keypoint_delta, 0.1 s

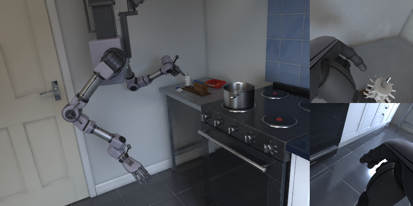R -165 879 1265, 31 95 10, 68 -15 -72, 96, tips 15 -12 123, 26 105 124, 5 106 125, -16 106 122, -40 102 103. L 174 496 2060, 69 72 7, 22 -12 -97, 32, tips 15 -14 125, 23 -78 126, 5 -43 73, -11 -40 64, -27 -37 58. Camera 1476, -3 33 94, 99 10 0

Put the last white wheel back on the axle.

R500500499500500501500500501 L473522488499500505501500496t500499500i500500500m500500502r500500502l500500500
